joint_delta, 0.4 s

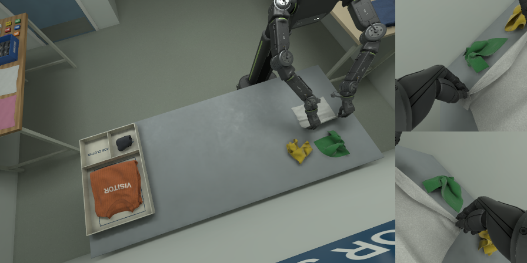R joints 69 19 -101 50 42 -27 58, 707 -129 57, 17 3 -99, 97 15 17, 0, tips 13 41 104, 19 46 107, 3 40 104, -10 38 102, -23 40 92. L joints 77 11 -119 53 39 -34 87, 693 80 58, 17 -1 -99, -99 2 -17, 0, tips 11 -35 104, 18 -41 105, 3 -40 107, -10 -38 102, -23 -40 92. Torso joints 796. Base. Camera 945 -894 1187, -35 3 -93, 28 96 -7

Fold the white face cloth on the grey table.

R502513503528486485513500t507538471i496471484m502488493l500500500 L505511502526487487513500t508459471i496524486m502515490r500500500l500500500
